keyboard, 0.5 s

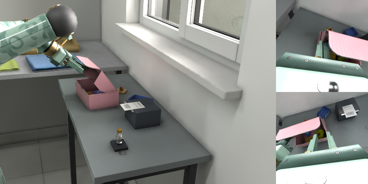R -227 394 1190, 70 65 29, 37 2 -93, 30. L -244 454 1385, 72 60 34, 44 -2 -90, 2. Base. Camera 1345, 1 38 92, 100 -4 0

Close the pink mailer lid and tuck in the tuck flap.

R> d32 r35 w57 k13 q3 j28 z70 L> x1
